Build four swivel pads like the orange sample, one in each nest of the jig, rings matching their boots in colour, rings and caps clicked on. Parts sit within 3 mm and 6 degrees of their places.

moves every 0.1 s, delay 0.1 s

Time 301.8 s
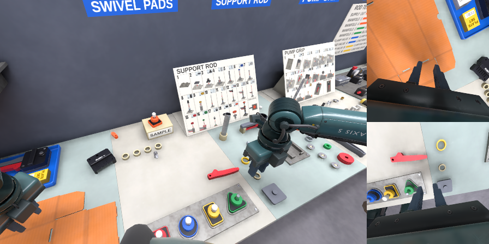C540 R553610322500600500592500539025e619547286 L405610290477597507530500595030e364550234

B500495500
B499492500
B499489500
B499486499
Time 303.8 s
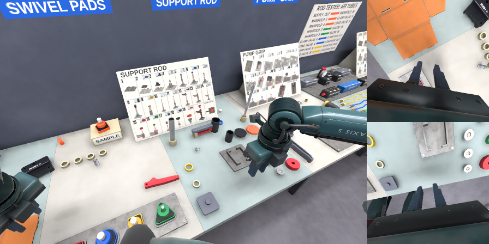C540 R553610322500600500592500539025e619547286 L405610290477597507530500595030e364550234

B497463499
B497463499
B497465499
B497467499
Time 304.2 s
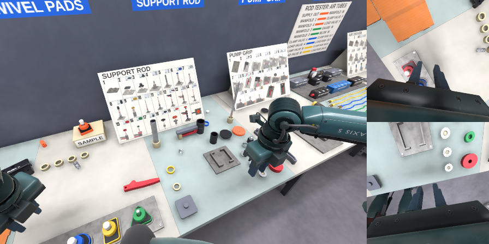C540 R553610322500600500592500539025e617547286 L405610290477597507530500595030e362550233

B497468499
B498470499
B498472499
B498475499
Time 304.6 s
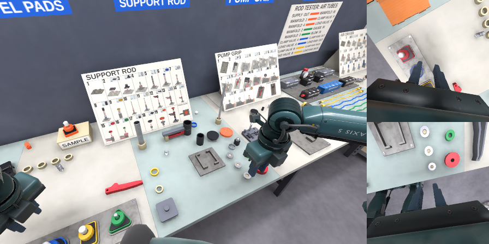C540 R553610322500600500592500539025e619547286 L405610290477597507530500595030e364550234

B498477499
B498480499
B498483499
B499486499
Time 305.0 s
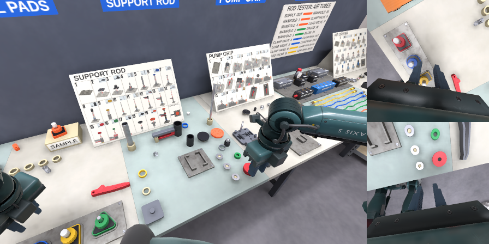C540 R553610322500600500592500539025e618547286 L405610290477597507530500595030e363550233

B499488500
B499491500
B500495500
hold
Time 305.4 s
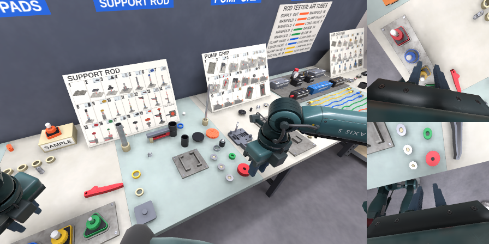C540 R553610322500600500592500539025e619547286 L405610290477597507530500595030e364550234

B501498500
B502495500
B504491499
B506487499
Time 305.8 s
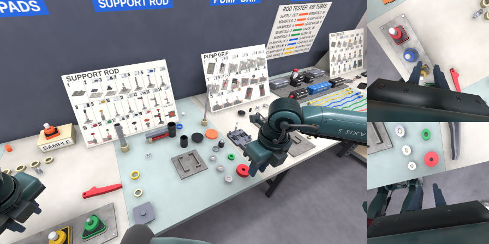C540 R553610322500600500592500539025e618547286 L405610290477597507530500595030e364550234

B509484499
B510481500
B511478499
B513475499
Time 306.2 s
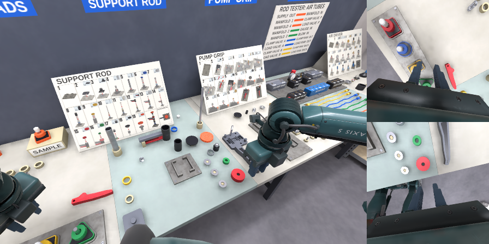C540 R553610322500600500592500539025e619547286 L405610290477597507530500595030e364550234

B515472499
B515469499
B516467499
B517466499
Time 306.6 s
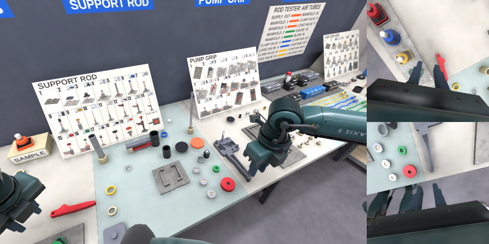C540 R553610322500600500592500539025e619547286 L405610290477597507530500595030e364550234

B518465498
B519464498
B519463498
B519462499
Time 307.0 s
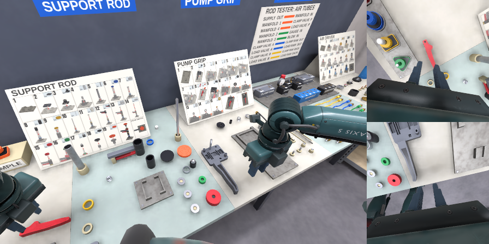C540 R553610322500600500592500539025e619547286 L405610290477597507530500595030e364550234

B519462499
B519463498
B519464498
B519464499
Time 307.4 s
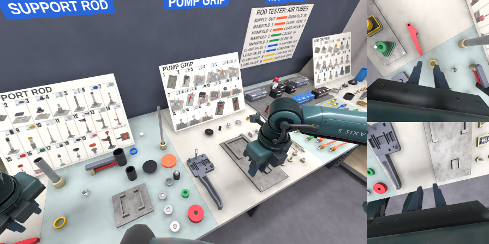C540 R553610322500600500592500539025e617547285 L405610290477597507530500595030e362550232

B518465499
B517467498
B516469498
B515471499
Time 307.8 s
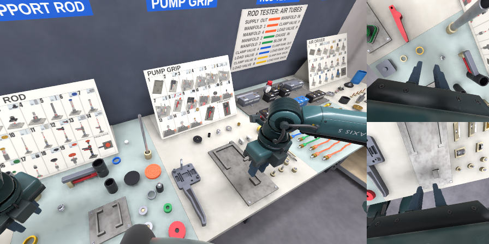C540 R553610322500600500592500539025e619547286 L405610290477597507530500595030e364550234

B513474499
B512477499
B510479499
B509482500
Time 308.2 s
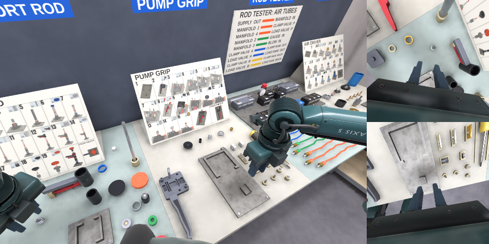C540 R553610322500600500592500539025e618547285 L405610290477597507530500595030e363550233

B507486500
B506490500
B504493499
B502496499
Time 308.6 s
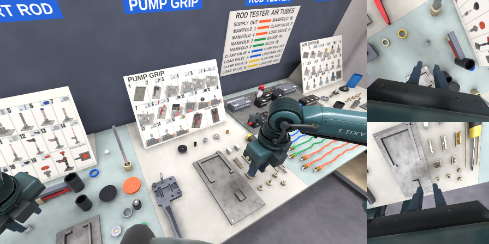C540 R553610322500600500592500539025e619547286 L405610290477597507530500595030e364550234

hold
hold
hold
hold
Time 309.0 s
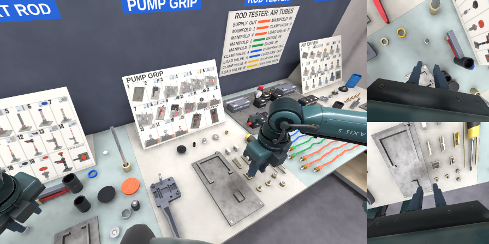C540 R553610322500600500592500539025e619547286 L405610290477597507530500595030e364550234

L501499502500500500504
L504496510500498500500
L509492521500497500500
L514488533500495500500
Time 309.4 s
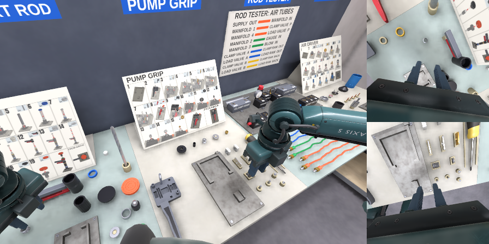C540 R553610322500600500592500539025e619547286 L407608294477597507528500596034e365551239

L517486541500493501500
L518484545500492501500
L519484545500492500500
L518486545501492500500e524492544
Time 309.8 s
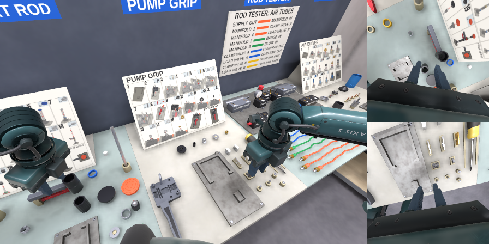C540 R553610322500600500592500539025e619547286 L415602313476597503516501599034e374553260

L517488546501492501500e525486541
L515492547501492501500e528488539
L514498548501493500500e531495536
L510507548501493500500e533503532
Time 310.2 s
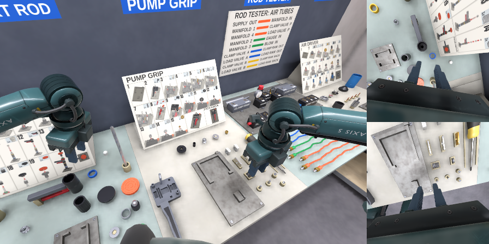C540 R553610322500600500592500539025e619547286 L422598332475597501505500600034e383548274

L506516545501494501500e533504528
L500530537500496501500e527511518
L494539530
L490545524
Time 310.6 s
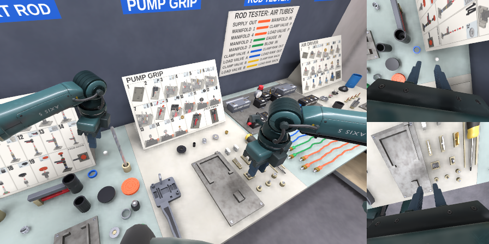C540 R553610322500600500592500539025e619547286 L423610351474596498497501600034e400552287

L490543521
L493533516
L495522510
L497511504
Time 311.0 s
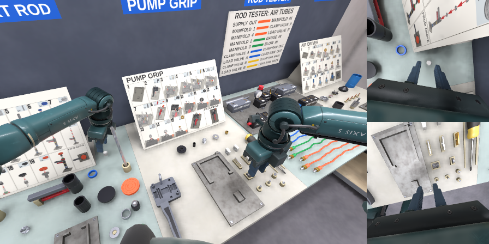C540 R553610322500600500592500539025e619547286 L420624358474596499497501600034e407558290

hold
hold
L499500500
L499502500
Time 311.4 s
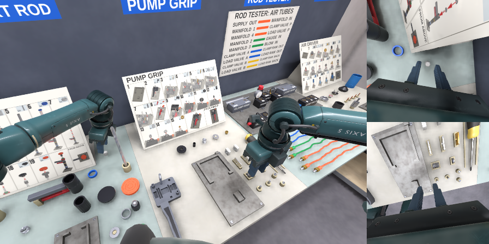C540 R553610322500600500592500539025e619547286 L420625359474596499498500600034e408558290

L498512500
L498522501501500499500
L499521501
L499515500500500500500
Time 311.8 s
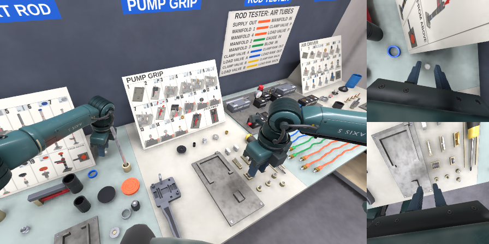C540 R553610322500600500592500539025e619547286 L420632359475597500497500600034e409562290

L500508500
hold
hold
L500500500500500500473
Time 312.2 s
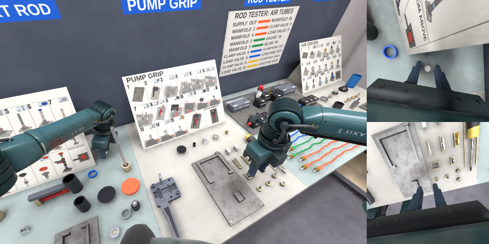C540 R553610322500600500592500539025e619547286 L420634359474597500497500600034e410563290

hold
hold
hold
hold
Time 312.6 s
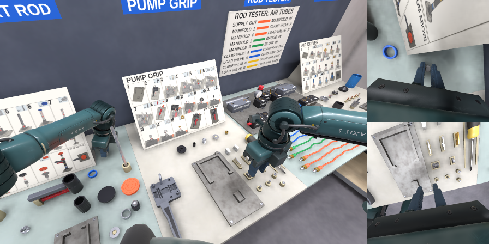C540 R553610322500600500592500539025e619547286 L420634359474597500497500600015e410563290

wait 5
L499500500
hold
hold
hold
L500490499
L501479498
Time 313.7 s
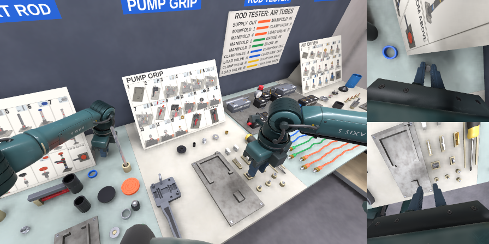C540 R553610322500600500592500539025e619547286 L419634359474597500497500600015e410563290

L503466493
L505456487
L506451483
L507450479
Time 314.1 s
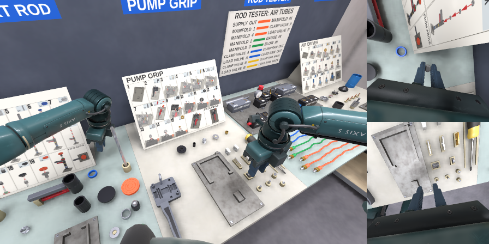C540 R553610322500600500592500539025e619547286 L421620356474597500498499600015e403556288

L505455473
L501462466
L495475457
L490488450e466491469
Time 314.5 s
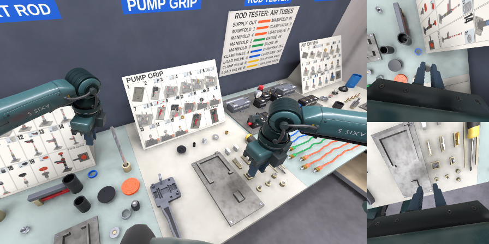C540 R553610322500600500592500539025e619547286 L422599342474597500498499600015e389548280

L484498448e466492465
L478504450e467497460
L474507451
L472508453
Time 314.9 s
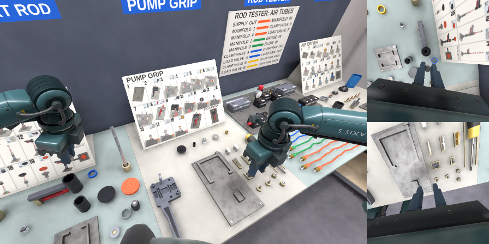C540 R553610322500600500592500539025e619547286 L414598320474597500498499600015e374545263

L471510453
L470510454
L470509454500499500500
L471509454
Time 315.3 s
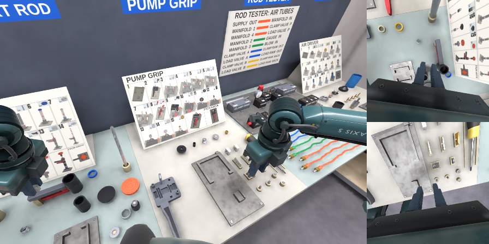C540 R553610322500600500592500539025e619547286 L401602299474597500497499600015e365545239

L471509454499499500500
L471509453499498500500
L471509454
L471509454
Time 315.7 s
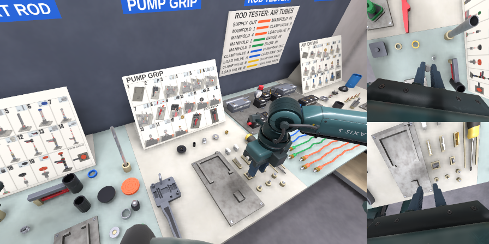C540 R553610322500600500592500539025e619547286 L389605281475597499495499600015e363543219

L471508454500499500500
L472508454500498500500
L472508454
L472508453499499501500
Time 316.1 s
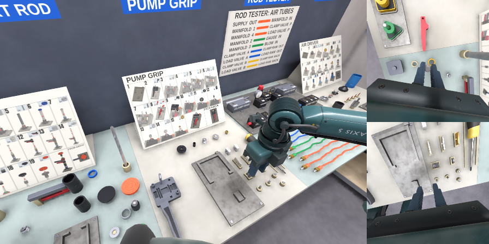C540 R553610322500600500592500539025e619547286 L375609258475597499493499600015e371533187

L472508453499498501500e529485457
L473508453
L474508455500499500500
L476507459500499500500
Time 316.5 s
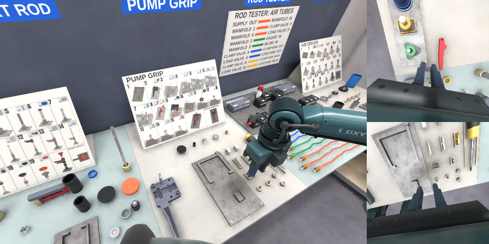C540 R553610322500600500592500539025e619547286 L362613238474597498492500600015e384526170

L483504470
L490503482
L495501493
hold
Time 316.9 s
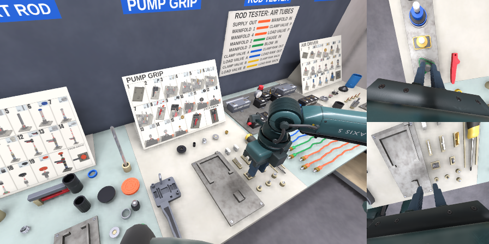C540 R553610322500600500592500539025e619547286 L355615226474597498491499600015e389523166

L500500500
hold
L501501501
L507504503500499500500e498505501
L512508504499499500500e495507503
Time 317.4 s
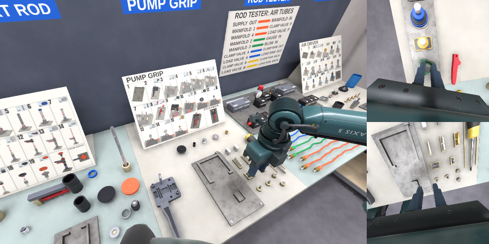C540 R553610322500600500592500539025e619547286 L356615227474597498491500600015e389523166

L509510503
L503511501
L500510500
L500510500
